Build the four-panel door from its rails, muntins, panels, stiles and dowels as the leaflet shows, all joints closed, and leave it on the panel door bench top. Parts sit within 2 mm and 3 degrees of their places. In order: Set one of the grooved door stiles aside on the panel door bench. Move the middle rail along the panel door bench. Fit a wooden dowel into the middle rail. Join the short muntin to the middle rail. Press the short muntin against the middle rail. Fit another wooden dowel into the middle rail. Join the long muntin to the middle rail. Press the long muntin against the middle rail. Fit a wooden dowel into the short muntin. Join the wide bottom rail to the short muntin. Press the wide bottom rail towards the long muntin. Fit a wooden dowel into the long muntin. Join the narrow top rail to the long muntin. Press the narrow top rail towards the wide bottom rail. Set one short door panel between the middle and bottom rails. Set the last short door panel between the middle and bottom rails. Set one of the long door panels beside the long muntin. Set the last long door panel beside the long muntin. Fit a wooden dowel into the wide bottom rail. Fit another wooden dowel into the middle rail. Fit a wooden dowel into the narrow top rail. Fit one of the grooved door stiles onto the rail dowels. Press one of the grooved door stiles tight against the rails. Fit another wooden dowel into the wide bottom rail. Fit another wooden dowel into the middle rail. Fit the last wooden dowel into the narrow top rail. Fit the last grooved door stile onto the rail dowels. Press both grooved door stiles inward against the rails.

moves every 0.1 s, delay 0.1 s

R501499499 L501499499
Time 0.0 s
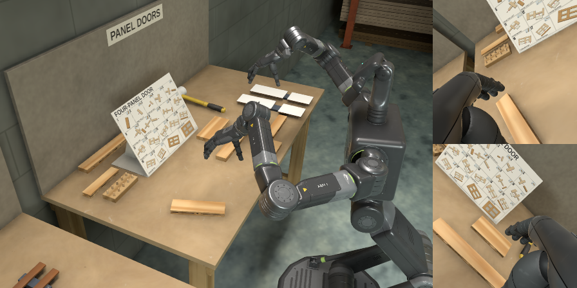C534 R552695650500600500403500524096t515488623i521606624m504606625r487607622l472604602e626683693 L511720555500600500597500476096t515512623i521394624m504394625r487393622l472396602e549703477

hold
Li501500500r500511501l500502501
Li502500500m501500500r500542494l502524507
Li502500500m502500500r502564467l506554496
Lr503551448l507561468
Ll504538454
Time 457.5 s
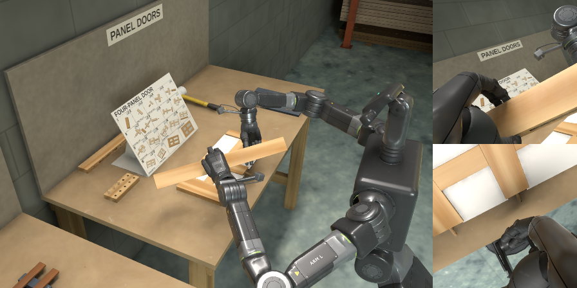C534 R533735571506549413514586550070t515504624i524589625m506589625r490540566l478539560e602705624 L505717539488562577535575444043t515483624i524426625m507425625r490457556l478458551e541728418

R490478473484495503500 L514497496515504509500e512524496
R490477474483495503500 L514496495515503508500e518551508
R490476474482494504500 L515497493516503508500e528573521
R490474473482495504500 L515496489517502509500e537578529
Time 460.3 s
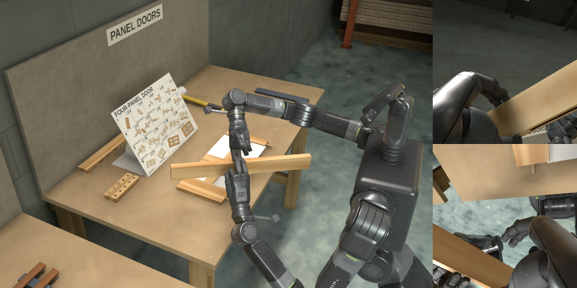C534 R525712543520500402499600500070t515504624i524589625m506589625r490540566l478539560e589710610 L521711526481500598500600500043t516483624i524426625m507425625r490457556l478458551e578781442

R504500476499499502500
R504499477500499502500
R504499481500499501500
R504499484
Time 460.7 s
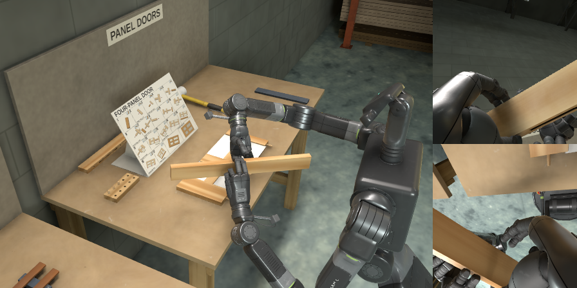C534 R526712534521500402497600499070t515504624i524589625m506589625r490540566l478539560e587711607 L521711526481500598500600500043t516483624i524426625m507425625r490457556l478458551e578781442

R504499488
R504499491
R503499495
R502499498500500501500
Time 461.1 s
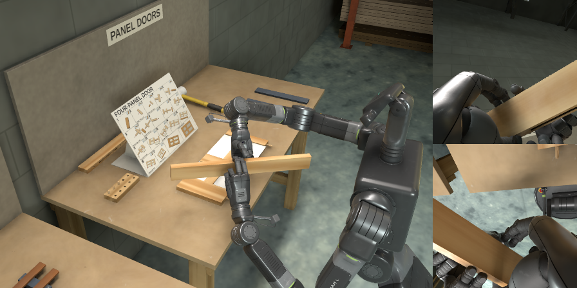C534 R527712530521500402497600499070t515504624i524589625m506589625r490540566l478539560e587712606 L521711526481500598500600500043t516483624i524426625m507425625r490457556l478458551e578781442

hold
Rt500503500i500496500m500497500
Rt500509500i500491500m500492500
Rt500512500i500487500m500488500
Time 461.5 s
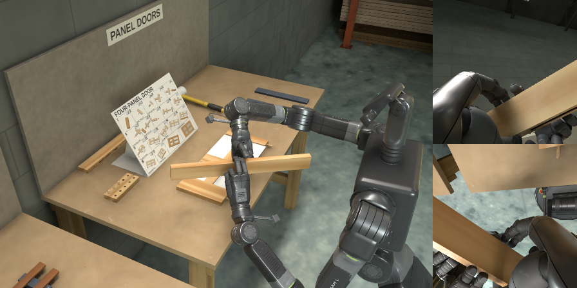C534 R527712529521500402496600499067t515506624i524587625m506588625r490540566l478539560e587712606 L521711526481500598500600500043t516483624i524426625m507425625r490457556l478458551e578781442

Rt500512500i500487500m500488500
Rt500510500i500488500m500488500
Rt500501500i500501500m500498500
Rt501510498i499496499m500496498r500500499l500501499
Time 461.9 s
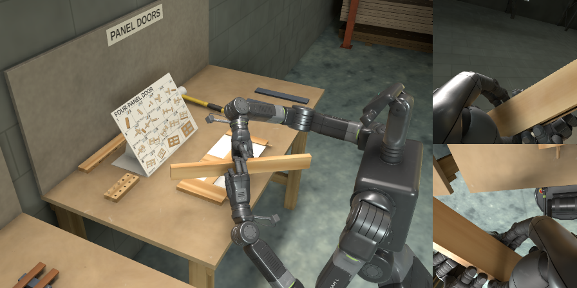C534 R527712529521500402496600499046t515515625i524576626m506576626r490540566l478539560e587712606 L521711526481500598500600500043t516483624i524426625m507425625r490457556l478458551e577781442

Rt502523495i499490498m500491497r500500497l501500497
Rt503532491i498483496m499485495l501501497
Rt502531492r500500497
Rt502532491i498481496m499483495r500500497l501501497
